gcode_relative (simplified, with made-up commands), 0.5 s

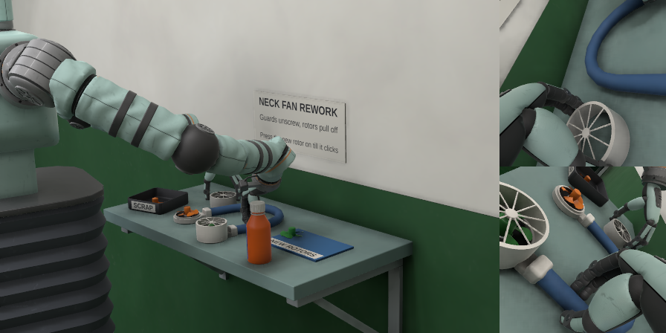R 492 -127 20, 0 0 -100, 3 100 0, 22, tips 13 21 105, 20 56 105, 5 56 105. L 521 102 25, 0 1 -100, -83 56 0, 67, tips 13 -1 104, 20 -80 105, 5 -80 105. Base. Camera -268 -1663 585, 43 87 -24, 89 -45 -4

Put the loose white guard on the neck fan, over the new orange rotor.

T1 G91 G1 X0.0 Y0.0 Z0.0 A0.0 B0.0 C0.0 S1.0
T1 M100 (thumb) 1.6 15.1 -5.1
T1 M100 (index) -1.3 -7.8 -2.6
T1 M100 (middle) -0.1 -6.9 -2.7
T2 G91 G1 X0.0 Y0.0 Z0.0 A0.0 B0.0 C0.0 S49.1
T2 M100 (thumb) 1.2 -24.8 -2.0
T2 M100 (index) -1.2 12.5 0.1
T2 M100 (middle) -0.1 7.7 -0.8
